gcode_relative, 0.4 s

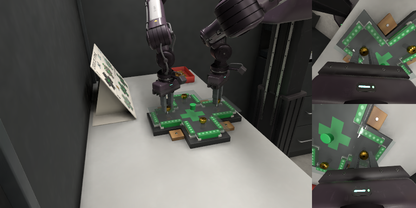R 415 -96 77, 0 0 -100, 94 34 0, 26. L 199 -54 77, 0 0 -100, 87 49 0, 26. Base. Camera 747 624 511, -32 -82 -46, -92 39 -6

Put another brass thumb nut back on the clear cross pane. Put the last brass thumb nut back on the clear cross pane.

T1 G91 G1 X-0.4 Y0.0 Z-7.8 A0.0 B0.1 C-11.6 S13.9
T2 G91 G1 X-0.4 Y0.5 Z-7.0 A-0.4 B-0.1 C-11.5 S14.0
